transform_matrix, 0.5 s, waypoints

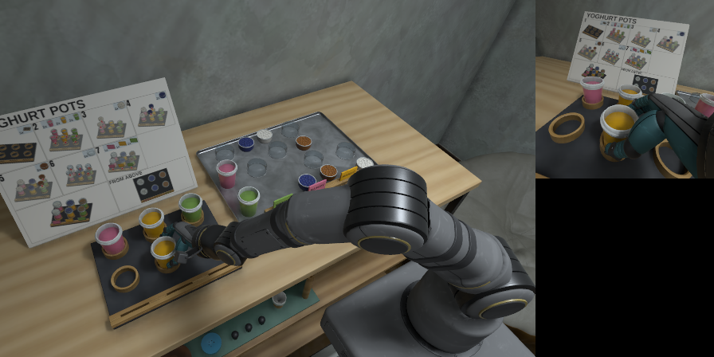R 451 408 56, 12 59 -80, 99 -11 6, 46, tips 13 9 104, 18 69 105, 3 67 105. Base. Camera 6 435 738, 58 -36 -73, -48 -88 5
matrix: 0.050 0.992 0.117 0.451 0.799 -0.110 0.592 0.408 0.600 0.063 -0.798 0.056; gripper: 0.046; thumb: 0.013 0.009 0.104; index: 0.018 0.069 0.105; middle: 0.003 0.067 0.105
base: 0.000 0.000 0.000

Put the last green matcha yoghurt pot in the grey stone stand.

matrix: 0.091 0.985 0.148 0.458 0.796 -0.161 0.584 0.365 0.599 0.065 -0.798 0.097; gripper: 0.080; thumb: 0.013 -0.007 0.104; index: 0.018 0.085 0.105; middle: 0.003 0.085 0.105
